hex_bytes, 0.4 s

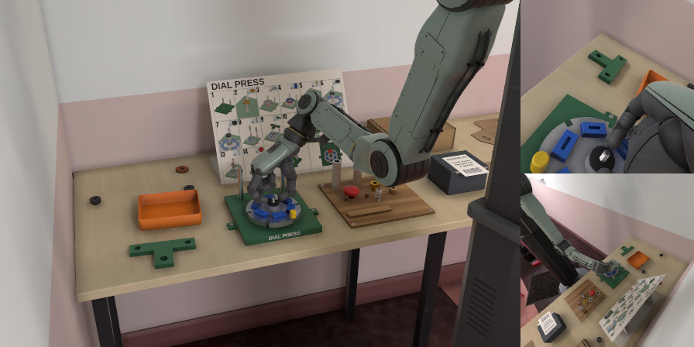R 21 756 1261, 3 98 -18, -96 -2 -28, 14, tips 22 32 129, 23 79 131, 8 53 77, -13 51 69. Base. Camera 1588, -1 47 88, 100 1 0

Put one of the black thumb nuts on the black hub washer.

7FF8047F8800800800D4A80D7FA8008008167FA8007FB8638017EF85B800800800
